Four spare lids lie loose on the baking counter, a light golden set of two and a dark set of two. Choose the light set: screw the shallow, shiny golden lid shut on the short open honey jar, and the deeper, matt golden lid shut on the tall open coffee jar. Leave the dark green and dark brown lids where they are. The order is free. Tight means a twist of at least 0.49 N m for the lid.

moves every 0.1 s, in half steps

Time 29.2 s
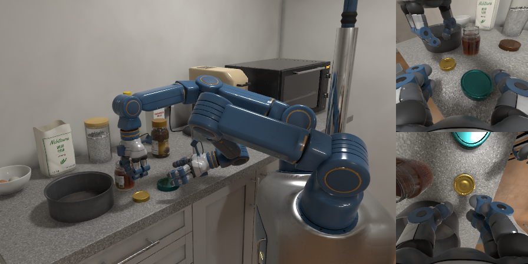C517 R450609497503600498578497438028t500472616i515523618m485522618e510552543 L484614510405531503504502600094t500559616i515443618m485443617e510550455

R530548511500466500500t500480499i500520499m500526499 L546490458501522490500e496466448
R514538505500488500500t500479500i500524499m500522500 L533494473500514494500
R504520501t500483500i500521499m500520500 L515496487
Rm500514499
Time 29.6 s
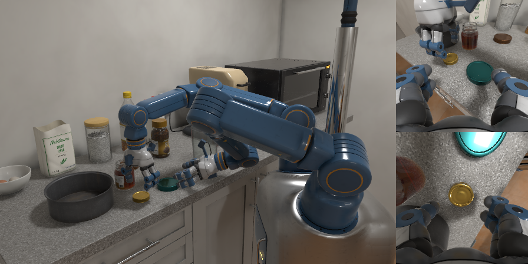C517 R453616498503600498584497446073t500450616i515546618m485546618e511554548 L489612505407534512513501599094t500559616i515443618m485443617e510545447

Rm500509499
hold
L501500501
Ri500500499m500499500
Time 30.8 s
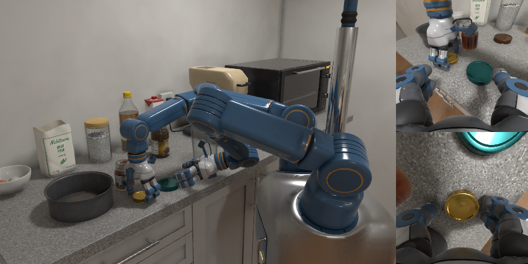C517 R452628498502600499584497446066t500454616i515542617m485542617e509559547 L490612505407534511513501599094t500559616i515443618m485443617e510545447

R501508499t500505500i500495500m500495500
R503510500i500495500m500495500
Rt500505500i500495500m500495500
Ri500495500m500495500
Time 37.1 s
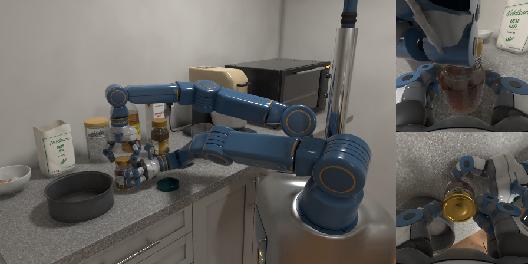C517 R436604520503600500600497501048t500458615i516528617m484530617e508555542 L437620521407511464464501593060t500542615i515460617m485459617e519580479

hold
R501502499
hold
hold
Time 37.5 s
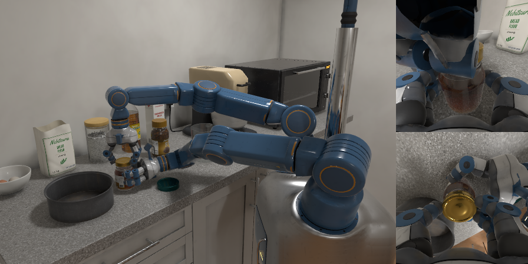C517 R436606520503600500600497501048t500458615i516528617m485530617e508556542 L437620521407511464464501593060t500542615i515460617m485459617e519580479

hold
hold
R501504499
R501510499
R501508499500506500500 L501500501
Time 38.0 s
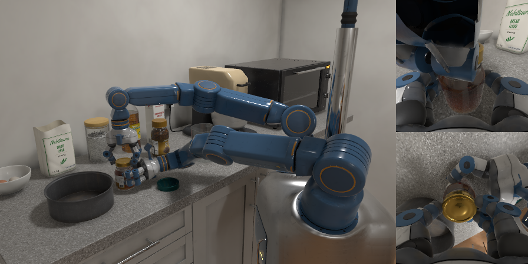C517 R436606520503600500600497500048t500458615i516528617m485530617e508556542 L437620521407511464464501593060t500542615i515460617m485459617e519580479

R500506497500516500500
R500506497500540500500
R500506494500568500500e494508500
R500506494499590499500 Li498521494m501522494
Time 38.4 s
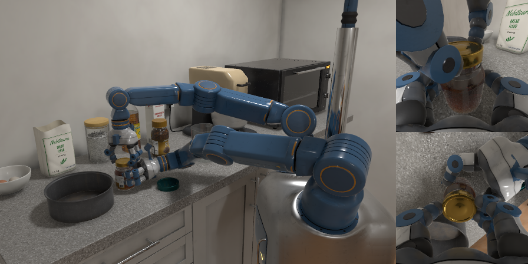C517 R436606520502600499593497464048t500458615i516528617m485530617e508556543 L437620521407511464464501593060t500542615i515460617m485459617e519580479

R498508496499606499500i488482491m510479489
R497508494500612500500
R497506494500614500500
R496506496499614499500e500500500
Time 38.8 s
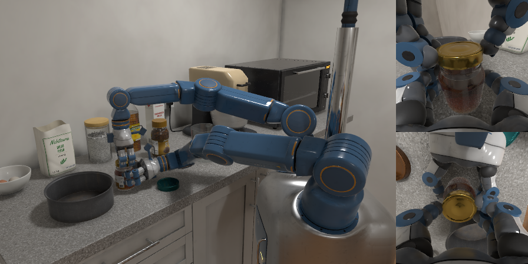C517 R435606519501600497536497407048t500458615i516528617m486530617e509554543 L437620521407510464464501593060t500542615i515460617m485459617e519580479

R494506497499614499500
R494506497499614499500
R494506500500612500500
R494506500500612500500e501498501
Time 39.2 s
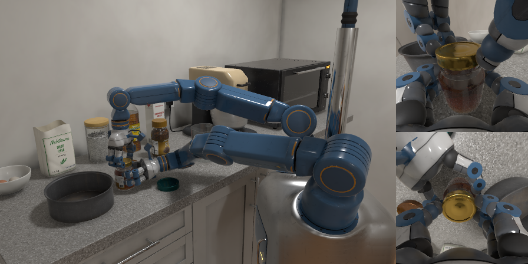C517 R435606519499600497464497407048t500458615i516528617m486530617e509553543 L437620521407510464464501593060t500542615i515460617m485459617e519580479

R494506500499614501500
R494506503499614501500
R496506504500614500500
R496506504500614500500e500498494
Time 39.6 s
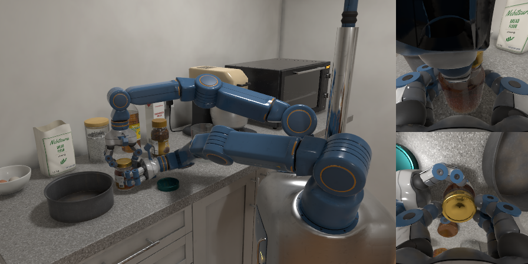C517 R434607520497600500403497475048t500458615i516528617m485529617e509551542 L437620521407510464464501593060t500542615i515460617m485459617e519580479

R497506506499614501500
R499506504499614501500
R500506506500614500500
R500506506500614500500e498498493
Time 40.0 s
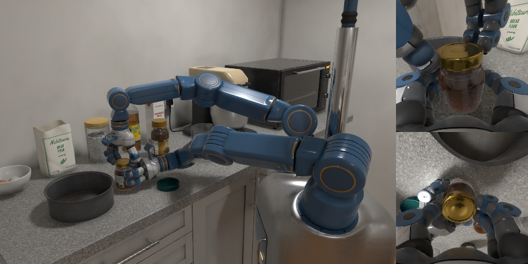C517 R434607520498600502417497556048t500458615i516528617m485530617e510549540 L437620521407510464464501593060t500542615i515460617m485459617e519580479

R502506504501614501500
R503506503501614501500
R503506503500610500500
R503506503500592500500e498502496
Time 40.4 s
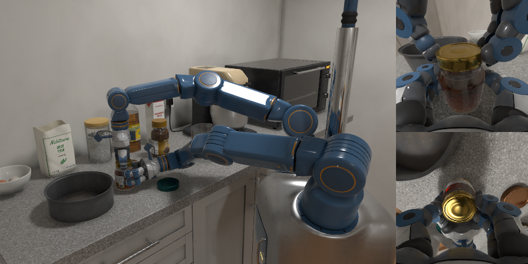C517 R434607521500600503484497599048t500458615i516528617m486530617e509548539 L437620521407510465464501593060t500542615i515460617m485459617e519580479

R503506503500570500500
R501506501500548500500i486483491m508478489
R500506500500534500500
Ri484483491m505478489
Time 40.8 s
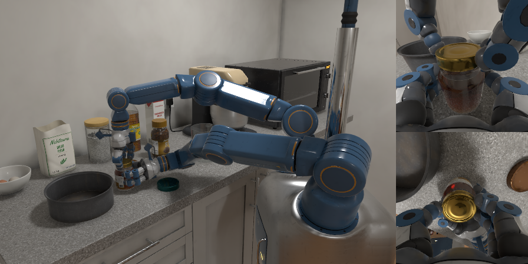C517 R435607521500600503514497599048t500458615i518527617m488531617e509548538 L437620521407510465465501594060t500541615i515459617m485458617e519579479

hold
hold
R499506501501506499500t500512497i493490496m502488496 Lt500488498i499512498m500512498
Rt500499500i500499500m500499500 Lt500500501i500501500m500501500
Ri500501500m500501500 Lt500501500i500499500m500499500
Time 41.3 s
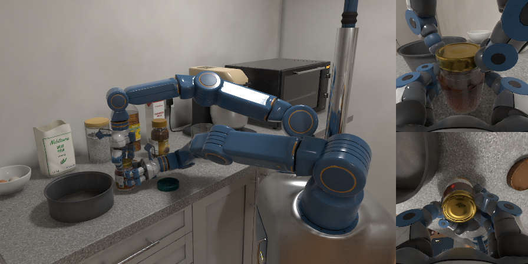C517 R435607521501600503515497599049t500457615i520527617m488531618e509548538 L437620521407510466465501594061t500542615i516458618m485457618e519579479

Rt500499500i499502500m500501500 Lt500502500i500499500m500499500
Rt500499500i498503500m500502500 Lt500502500i500498500m500499500
Rt500498500i498503500m501502500 Lt500502500i500498500m500498500
Rt500491500i497514500m499513499 Lt500509500i499491499m500492499
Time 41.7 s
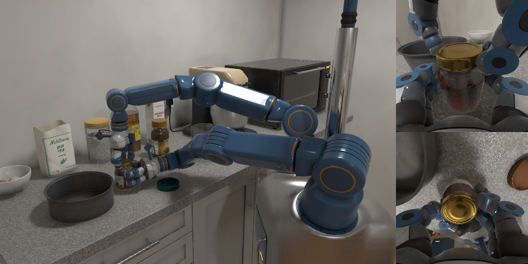C517 R435608521501600503516497599054t500455615i519530617m488534618e509548538 L437620521407510464464501593066t500545615i516456618m485455618e519580479

Rt500484500i497522500m498520499 Lt500513500i499487499m500486499
Rt500487500m498517499 Lt500511500i499489499m500490499
Rt500494500i498513500m498510500 Li500493500m500494500
Rt500501500 Lt500503500
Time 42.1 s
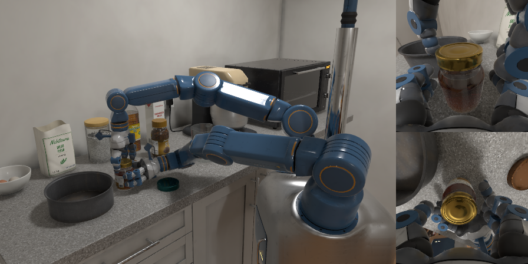C517 R435608521501600503516497599084t500442616i516549617m486550617e509548538 L437620521407510464464501593088t500556616i515445617m485445617e519580479

Rt500504500 Li500499500
Rt500504500
hold
R503488500 L510498501
R507466501 L526496507
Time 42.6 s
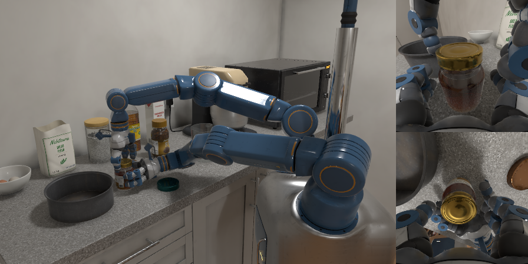C517 R435607521501600503516497599082t500446615i515551617m485551618e509548538 L438620521407511464464501593090t500557616i515445617m485444617e519579479

R516444506500500508500 L547490516501502499500
R532428513501500523500 L568484524501504496500
R548422522501500534500e585398578 L579478526502508489500
R556424525500500538500 L583472528505516480500
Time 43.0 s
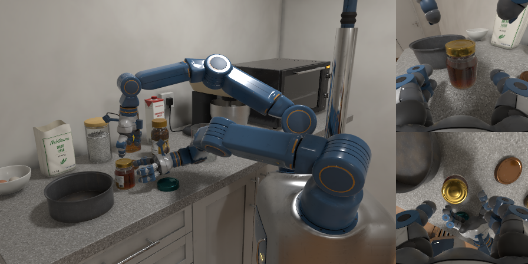C517 R441593524486599504517498599082t500447615i515551617m485551618e521532548 L451618526406515468468501595090t500557616i515444617m485444617e518571478

R553436522500500535500 L572470522506518479500
R545450517501498525500 L552474515505512483500
R529470510499500513500 L530484509502506491500e494484486
R512488505499500504500 L512494505e497498494
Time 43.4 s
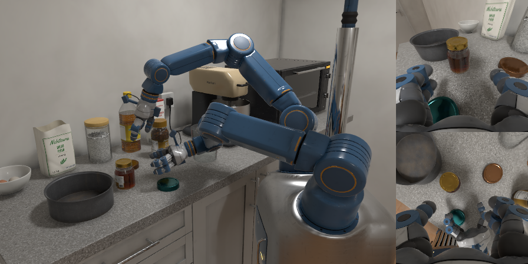C517 R450582528466594504517501599082t500447615i515551617m485551618e538517556 L463612530406527478477501597090t500557616i515444617m485444617e516561474

R501498501
hold
hold
hold
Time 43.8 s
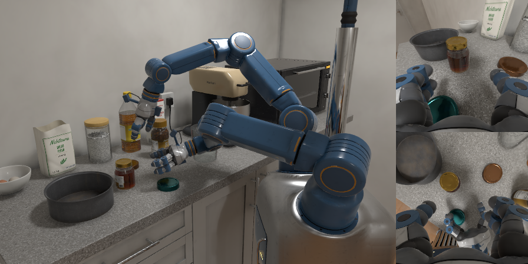C517 R450581528466594504517502599082t500447615i515551617m485551618e539517556 L463612530406527478477501597090t500557616i515444617m485444617e516561474

hold
hold
hold
hold
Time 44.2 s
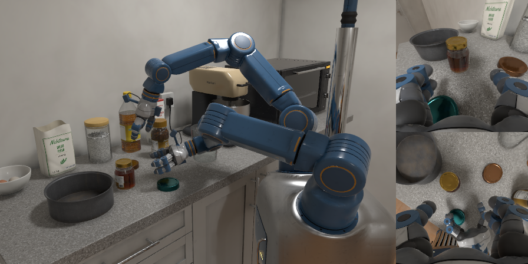C517 R450582528466594504517502599082t500447615i515551617m485551618e539517556 L463612530406527478477501597090t500557616i515444617m485444617e516561474

hold
hold
hold
hold
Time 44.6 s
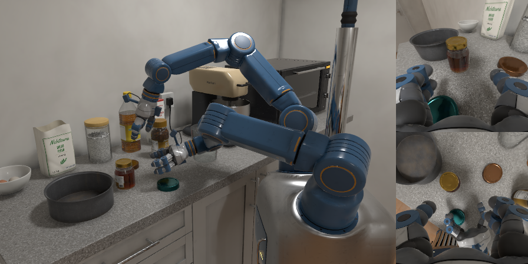C517 R450582528466594504517502599082t500447615i515551617m485551618e539517556 L463612530406527478477501597090t500557616i515444617m485444617e516561474

done
